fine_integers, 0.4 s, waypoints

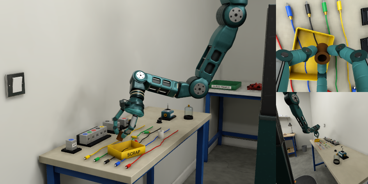R 460 305 92, 33 27 -90, 70 -71 4, 22, tips 0 -19 152, 17 10 152, -17 10 151. Base. Camera -99 1541 519, 36 -91 -18, -93 -37 0
46029,30455,9180,-27181,-11384,-6360,2243,0,-1890,15212,1714,989,15221,-1720,993,15131,0,0,0

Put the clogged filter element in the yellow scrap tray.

46047,30480,6653,-27186,-11371,-6354,694,0,-1192,14813,807,386,14713,-922,494,14732,5,1,2
